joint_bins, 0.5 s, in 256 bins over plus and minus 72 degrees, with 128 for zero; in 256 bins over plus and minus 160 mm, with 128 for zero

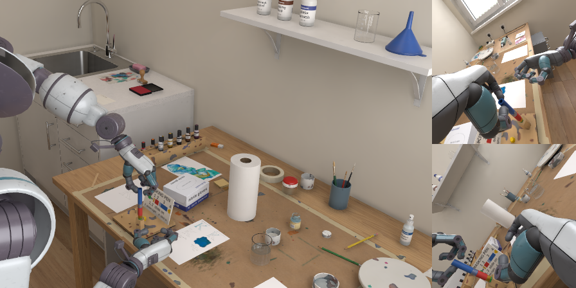R joints 14 5 -17 123 9 -21 83, 615 18 859, 53 85 -4, 85 -53 -5, 21, tips 24 29 133, 25 87 135, 8 55 93. L joints 144 52 -134 116 111 -23 -20, 648 135 928, 1 -7 -100, -42 90 -7, 6, tips 25 -39 133, 26 -77 135, 9 -55 92. Torso joints 423. Base. Camera -171 -1099 1854, 61 66 -44, 75 -66 5

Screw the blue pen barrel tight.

128 128 128 128 128 127 128 46 128 128 128 128 128 128 128 128 128 142 121 111 136 69 140 209 13 128 128 128 128 128 128 128 128 128 126 128 128 128
